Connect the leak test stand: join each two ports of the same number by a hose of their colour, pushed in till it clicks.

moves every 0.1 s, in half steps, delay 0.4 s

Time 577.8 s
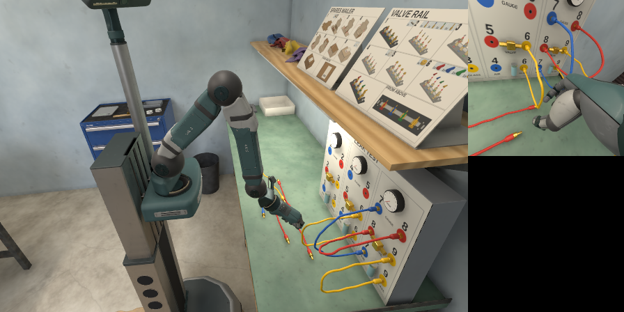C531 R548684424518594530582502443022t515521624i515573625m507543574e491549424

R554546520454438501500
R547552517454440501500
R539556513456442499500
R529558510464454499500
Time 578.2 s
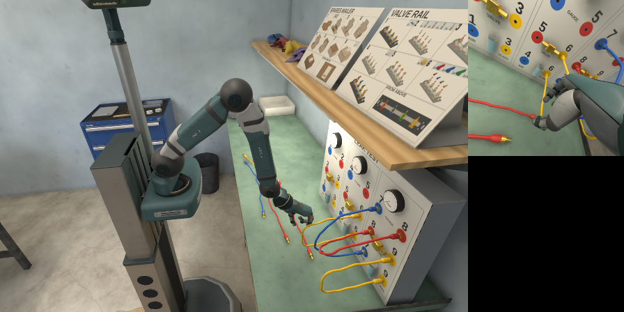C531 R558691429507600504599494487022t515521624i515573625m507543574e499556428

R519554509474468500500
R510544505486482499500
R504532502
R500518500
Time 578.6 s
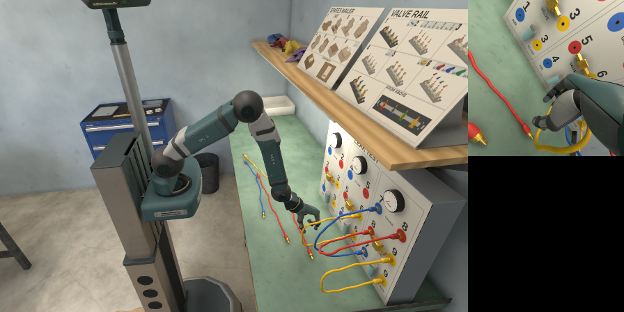C531 R568702431511596475595497530022t515521624i515573625m507543574e507566432

hold
hold
hold
hold
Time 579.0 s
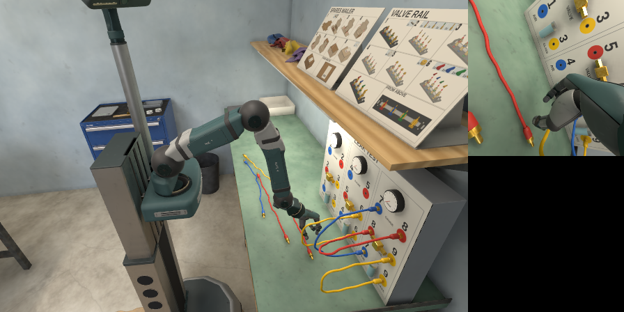C531 R570709431514594468591500541022t515521624i515573625m507543574e512575433

R493506492500502500500t500505500i500496500
R487512485500504500500
R482524477500506500500t500505500i500496500
R480534475500506500500t500504500i500496500
R485542481t500504500i500496500
R491544489500502500500t500504500i500496500
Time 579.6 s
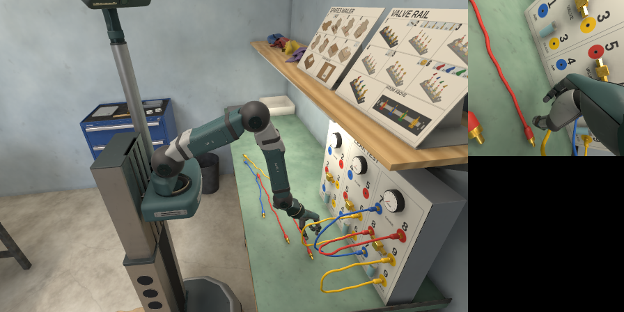C531 R570710431514594469592500540021t515522624i515572625m507543574e512575433

R498536494t500504500i500496500
R500524498t500504500i500496500
Rt500504500i500496500
R498506500500498500500t500504500i500496500
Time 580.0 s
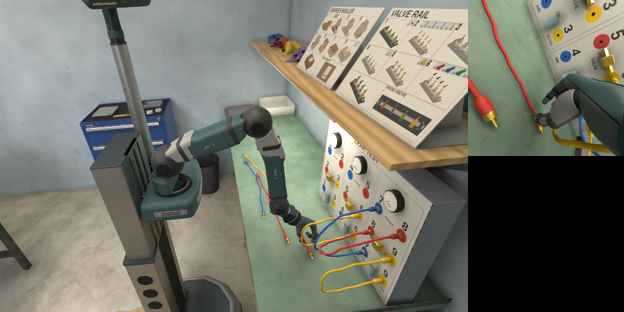C531 R566716427513594468593500537012t515528624i515567625m507543574e514580430

R498506504494492498500t500505500i500495500
R499508510488482495500t500505500i500495500
R495508516477472488500t501505500i501495500
R490510523471464484500t501505500i501495500
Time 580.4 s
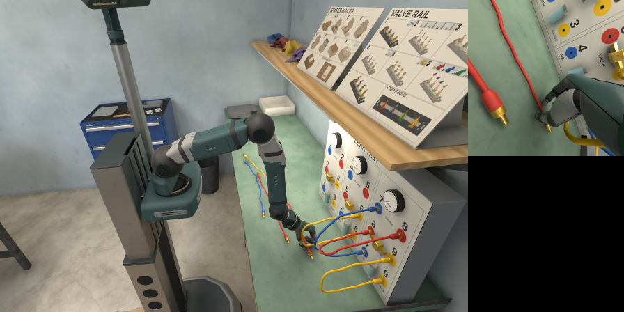C531 R565720426513594468593500537006t515532625i516563625m507543574e516584429

R488510525467462480500t501507499i501495500
R490512527466464476500t501508499i501494499
R490514527466466472500t501509499
R490514527468468472500t501509497i501494498
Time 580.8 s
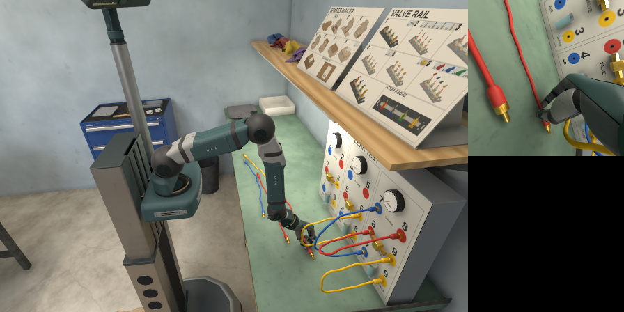C531 R566720427518591464590500544000t514536625i516558626m507543574e517585431

R490512523474476476500t501513496i502489497m500500497
R493512517480482479500t501516494i502486495
R495510510489490489500t501516495m500500497
R496508506496496496500m500500497
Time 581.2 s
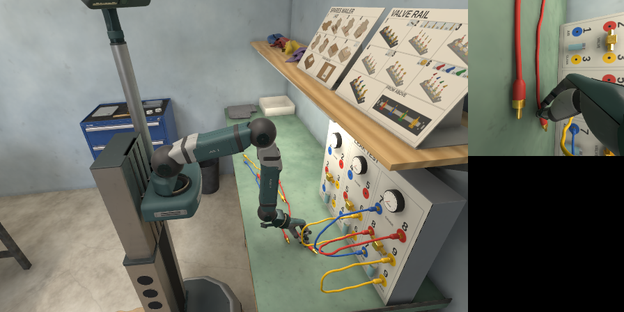C531 R565721431546574451574499568000t515537626i516556626m507543574e519592435

Rm500500497
Rm500500497
Rm500500497
Rm500500497
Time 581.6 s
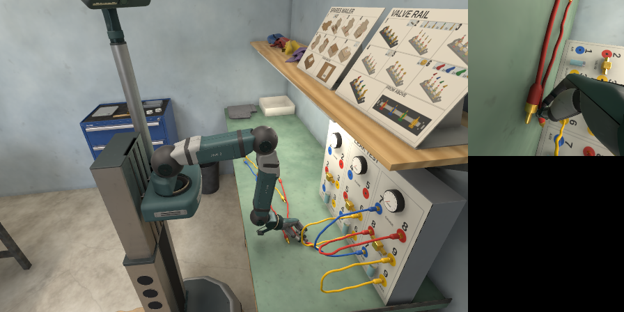C531 R564721434562559448564500577000t515537626i516555626m507543571e520599438

R500504502t501520493i503483494m500500497
R506494506t503531487i505472487m500501498
R515478509498498502500t505542477i508462477
R529458514486490507500t505540479i508465479m500501498
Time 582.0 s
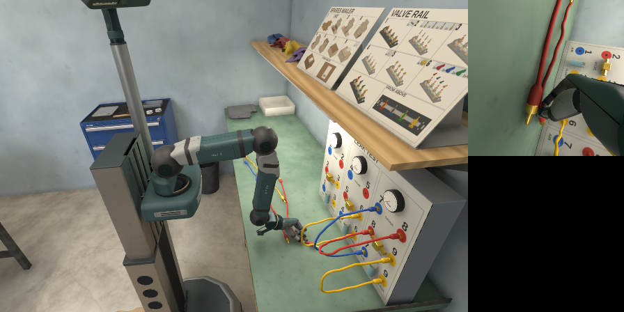C531 R564721435562558448564500577000t515537626i516555626m507543568e520600438

R537444519473480512500t503533485i505471485m500501498
R538436525461470519500t502526490i504478490m500501498
R530436528453462521500t502524491i504480492
R522434526452458524500t502526490i504478490
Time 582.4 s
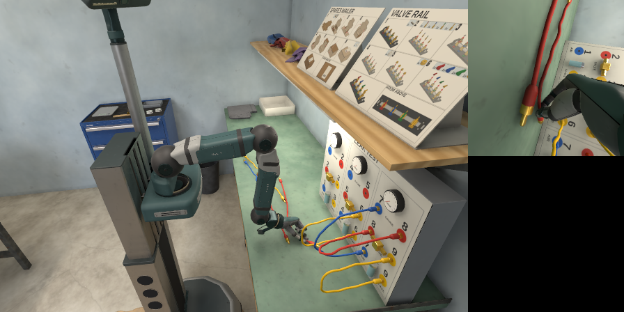C531 R565719436562559449563500577000t515537626i516554626m507544565e520597439

R514432525452456524500t503530488i505474488
R514430523454454523500t503533485i506471485
R516430523456452523500t503530488i505474488
R522434523458452523500t503533485i506471485
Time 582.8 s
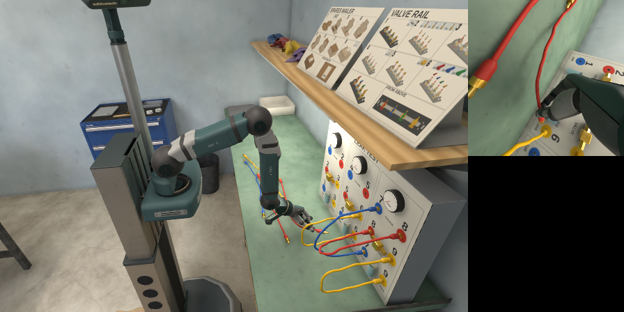C531 R573706440566553447546528584000t515537626i516554626m507545562e514581442

R530440522464454523500t504537482i507467482
R536450522475466516500t505540479i508464479
R540460521487480509500t504539480i507465480
R533474516t503532486i506472486m500500499
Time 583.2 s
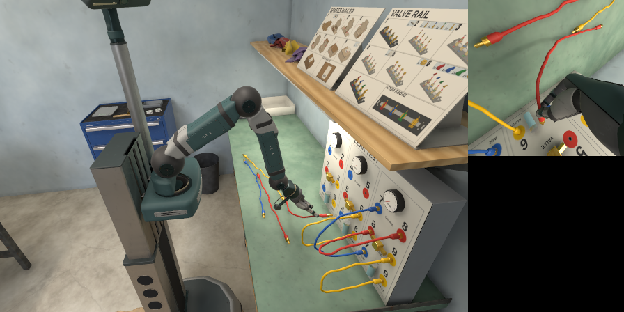C531 R576692445575547453511561579000t515537626i516554626m507545562e506565444

R525486508t502525490i504479491
R512494503500500500500t502524491i504480492
R504500502
Rm500500501
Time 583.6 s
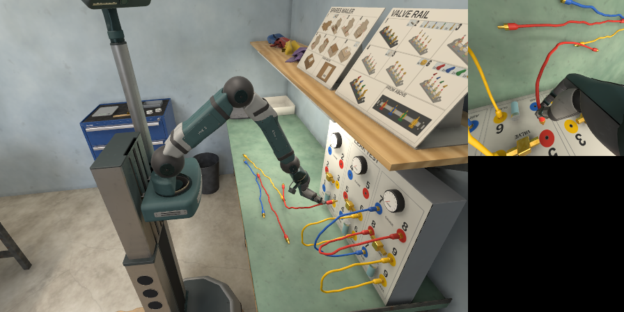C531 R582681450580547463487574566000t515537626i516554626m507545562e501559445

hold
hold
R502500500502504502500
R506496502506508502500
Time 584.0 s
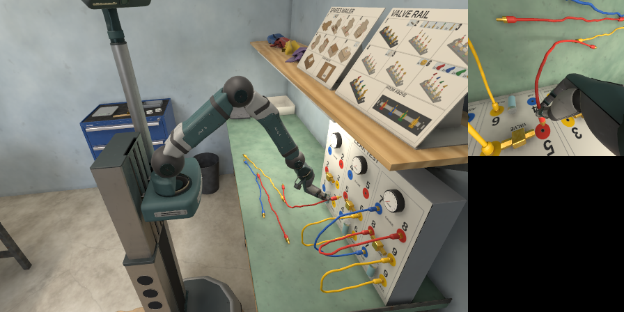C531 R587678452580548464484575564000t515537626i516554626m507545562e500559445

R508492505508512501500
R511492507510514503500
R508496505506510504500
R506500502504506502500
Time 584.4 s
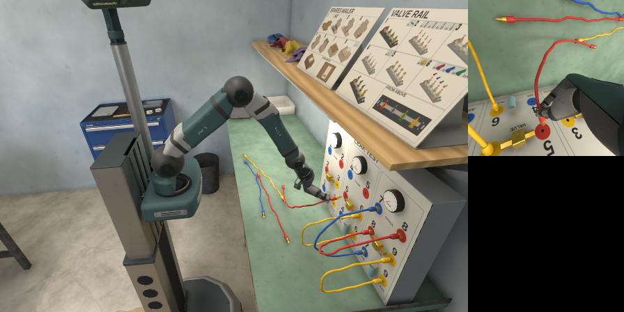C531 R587678452579548463485574565000t515537626i516554626m507545562e501559445

hold
R500502500
hold
hold
